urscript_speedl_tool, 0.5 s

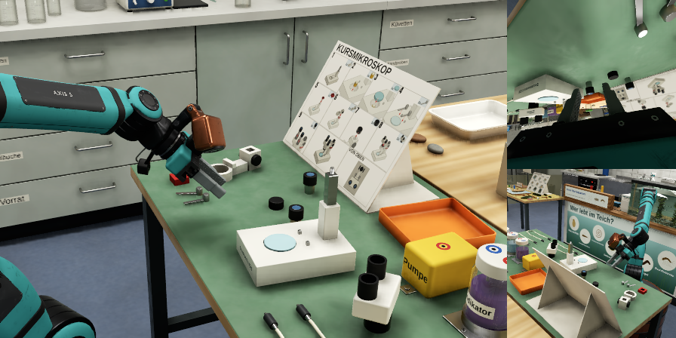R -62 600 1184, 71 70 3, -4 0 100, 40. Camera 685, 1 43 90, 100 -1 0

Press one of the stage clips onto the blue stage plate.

speedl(in_tool([0.076, 0.163, -0.061, 0.38, -0.02, 0.37]), a=5)
rq_move(162)
